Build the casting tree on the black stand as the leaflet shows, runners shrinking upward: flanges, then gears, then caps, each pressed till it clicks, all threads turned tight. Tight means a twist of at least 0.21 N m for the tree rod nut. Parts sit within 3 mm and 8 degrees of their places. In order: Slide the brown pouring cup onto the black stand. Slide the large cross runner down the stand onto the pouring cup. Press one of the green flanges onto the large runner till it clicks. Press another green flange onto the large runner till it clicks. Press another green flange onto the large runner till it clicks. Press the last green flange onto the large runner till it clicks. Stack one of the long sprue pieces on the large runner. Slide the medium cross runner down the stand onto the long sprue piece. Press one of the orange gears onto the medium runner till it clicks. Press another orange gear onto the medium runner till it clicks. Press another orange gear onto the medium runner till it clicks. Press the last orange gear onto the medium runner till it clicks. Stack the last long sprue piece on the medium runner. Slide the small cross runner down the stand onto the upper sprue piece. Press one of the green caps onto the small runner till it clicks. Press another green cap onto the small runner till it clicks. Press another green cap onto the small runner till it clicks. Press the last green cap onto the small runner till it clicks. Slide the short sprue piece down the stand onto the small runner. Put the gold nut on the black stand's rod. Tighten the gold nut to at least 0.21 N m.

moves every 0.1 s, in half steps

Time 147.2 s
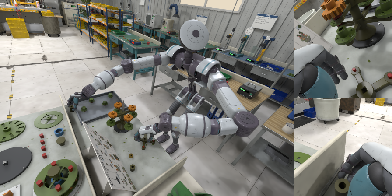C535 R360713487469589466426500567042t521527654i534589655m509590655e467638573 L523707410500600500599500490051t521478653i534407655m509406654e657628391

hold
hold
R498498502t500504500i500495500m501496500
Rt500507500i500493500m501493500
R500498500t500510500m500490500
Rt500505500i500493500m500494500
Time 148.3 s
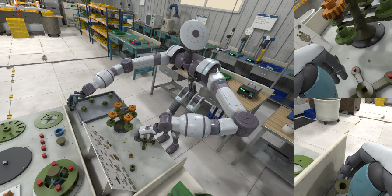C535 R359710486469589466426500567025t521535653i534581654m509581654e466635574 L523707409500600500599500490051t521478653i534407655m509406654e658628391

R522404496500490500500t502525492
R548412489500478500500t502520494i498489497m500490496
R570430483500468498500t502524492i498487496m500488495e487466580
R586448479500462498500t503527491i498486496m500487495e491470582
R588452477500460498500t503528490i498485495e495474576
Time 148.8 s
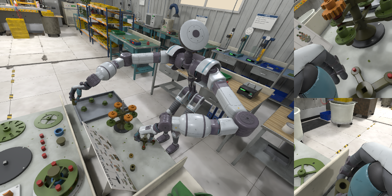C535 R372688483476589461414499552024t522536653i533581654m509581654e463625590 L523707410500600500599500490051t521478653i534407655m509406654e658628391

R590456477500460498500e497478568
R590456475500460498500i498485496e501480564
R590456475500458498500e501480556
R590452475498458498500t502527491i498486496e501478548
R590454477500460498500t502525492e503478544
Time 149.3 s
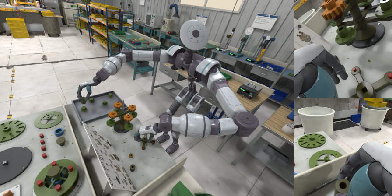C535 R395677477490589456402499520024t522537653i534581655m509581654e462620605 L523707410500600500599500490051t521478653i534407655m509406654e658628391

R590454475500460498500e502480536
R590454475500458498500t502524492i498487496m499488495e502480532
R590456475498458498500e502482530
R590454475498460498500t502523492e502480524
R590454475500460498500e502482518
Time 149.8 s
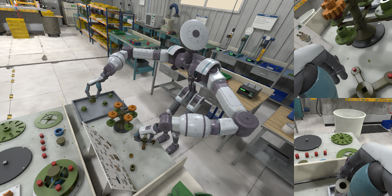C535 R416667471504589455401499489024t522536653i534581655m509581654e463615613 L523707409500600500599500490051t521478653i534407655m509406654e658628391

R590452473500458498500e500478508
R590454473500458498500
R590456473500460498500t502526492i498486496
R590452473500460498500
R590452473500460498500e498478492
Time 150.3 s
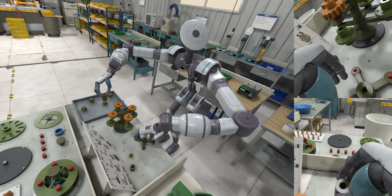C535 R442654464521589460411500454024t521536653i534580654m509580654e463611614 L523707409500600500599500490051t521478653i534407655m509406654e658628391

R590454473500458498500e498478488
R590454471500458498500e498480484
R588454471500460498500e496484476
R576460475500466498500e496488478 Le500500500
R560472481500474498500e498494480
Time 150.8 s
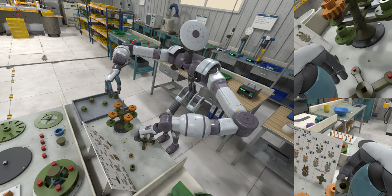C535 R464643458533589469431500427024t521536653i534580654m509580654e462606609 L523708410501600500599499490051t521478653i534407655m509406654e657629391

R534478490498484498500e500494488
Rt502522493i498488496m500489496
R500502500t501518495i499490497m500491497
Rt501516495i499491497m500492497
Rt501517495
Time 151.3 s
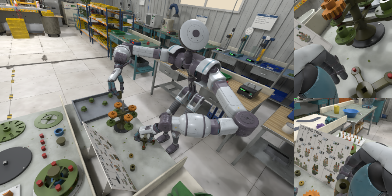C535 R468641457536589471437500423024t521536653i534580654m509581654e462605608 L523707410500600500599500490051t521478653i534407655m509406654e657628391

R512500494502500502500
R532500488502500504500t502519495m499491497
R542506481504500506500t502521494i498490497m499490496
R536516484
R522522490502500504500i498489497
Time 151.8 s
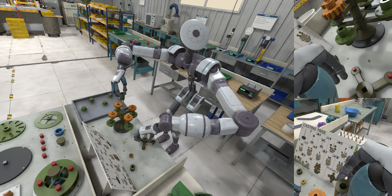C535 R474642454533590473437500423024t521536653i534580654m509580654e462605604 L523707409500600500599500490051t521478653i534407655m509406654e657628391

R510526498t502520494i499490497
R502526500
R500526500e500506500
R500524500
R500524500
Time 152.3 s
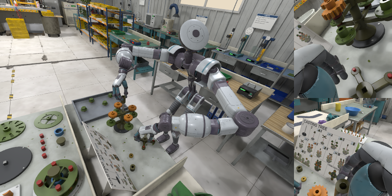C535 R476648454532591473437500423024t521535653i534580654m509580654e462607604 L523707410500600500599500490051t521478653i534407655m509406654e657628391

R498520500
R500512500
hold
hold
hold
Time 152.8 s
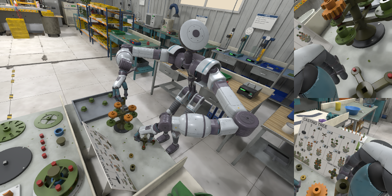C535 R476651454532591473437500423024t521535653i534580654m509580654e462609604 L523707409500600500599500490051t521478653i534407655m509406654e657628391

R500520500 L506508500t500497501i500504500m500503501
R498544500 L512520498500498500500t500493501i500505500m500506501
R498566500t502522493i498489497e500526502 L510538498t500495500i500505500m500509500
R498570498 L504550500t500495500i500505500m500506500
R500570500 L500548500t500495500i500505500m500505500
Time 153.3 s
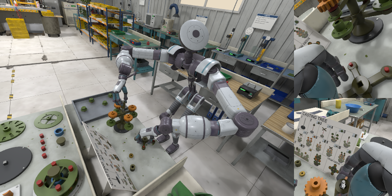C535 R476660454532591473437500423024t521536653i534580654m509580654e462613604 L524712409500600500600500491040t521472653i534411655m509413655e658630392

R500560500t502520494i498490497 L498534500t500496500
R500544500 L498518500m500502499
R500532500 Lt501490498i499506499m500505498
R500516500 L500502500t500499500i500501500m500500499
R500508500 Lm500499501
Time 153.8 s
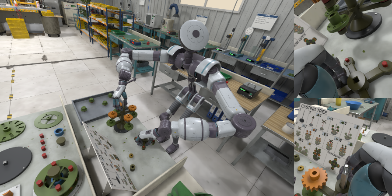C535 R476672454532591473437499423024t521536653i534580654m509580654e462619604 L524718409500600500600500491024t522464653i533419654m509419653e657632392

Rt502521494i498489497
Rt502525493i498487497m500489496 Lt499504500
Rt502528491i498486496m500488495 Lt499503500i500499500
Rt501514496i499493498m500494498 Lt500497500i500503500m500504500
R500502500t500499500i500500499m499500500 L500498500t500492500i500507500m500507500
Ri500501500 Lt500489500i500510500m500510500
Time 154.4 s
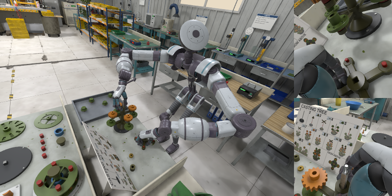C535 R476672454532591473437499423026t521534653i534581654m508581654e462619604 L524718409500600500600500491022t522463653i534421655m509421655e657632392

Rt500499500i500501500m500501500 L500500498t500496499i500502499m500503499
R500502500i500501500m500501500 L500502498t501485496i499508498m499508497
Rt500499500i500501500m500502500 Lt503475491i498512496m499512494
R492490506t500495500i500505500m500505500 Lt503472489i498515495m499514494
R478470516t500490500i500510500m501510500e500476518 Lt503472489m499514494
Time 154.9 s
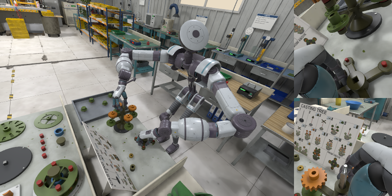C535 R475671455532591473437500423033t521531653i534585654m508585654e462619604 L524718409500600500600500491012t522458652i534425654m509425654e658632392

R458454535t500490500i500510500m501510500 L500484500i498514495m499514494
R443454551502500504500 L500458502e504478496
R431474565506498506500i500502500 L496426502500496500500e506468494
R425498569508496508500t500499500 L490400504500492500500e506464494
R419520571508496510500 L484388504500486500500e500468496
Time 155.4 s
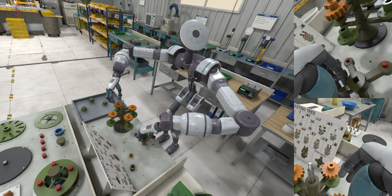C535 R459665469528593477438500422050t521522653i534593654m509593654e463613616 L523702410500600499600500494012t522457652i534425654m509425654e659627391

R417532571508498512500 L478386508500482500500e492466494
R419536569508498512500 L474388508500478498500
R421542567508498510500 L472388510500476498500
R419540565508498510500e510504536 L470388512500476500500
R419542565508498510500e508498530 L468390516500476500500
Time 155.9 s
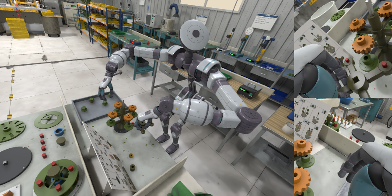C535 R438675486520597484440499420051t521522653i534593654m509593654e466614627 L517674412500600499599500514012t522457652i534425654m509425654e655620390

R421540565508498512500 L464394524500476500500
R421544565508498512500 L460400536500474498500e436468495
R419544565508498510500 L455408551500474498500e422464497
R419542565508498510500 L449418563500474500500e410466501
R419546567508498510500 L445434575500476500500e400472505
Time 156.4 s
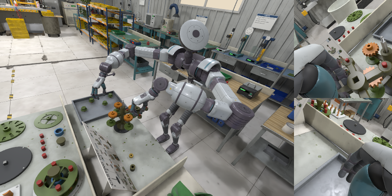C535 R418686503512599491442500419051t521522653i534593654m509593654e468616633 L506651423500600500593500536012t522457652i534425654m509425654e638612389

R419542565508498512500 L443438581500476500500e390468511
R421544565508498512500 L435450577500474498500
R419542565508498512500 L421462563500472498500
R419542565508498510500 L414476539500476500500
R421546565506498510500e500512500 L422494515500480500500
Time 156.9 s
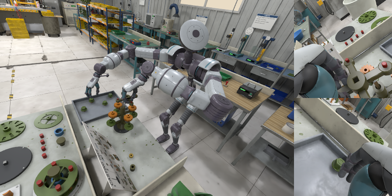C535 R397697519504600498444500417051t521522653i534593654m509593654e469619636 L487641438500600500583500555012t522457652i534425654m509425654e609606394

R429538559504498508500 L446502499498488500500
R445528549 L476502496498494500500
R464518534502500504500 L496498498
R484508516
hold
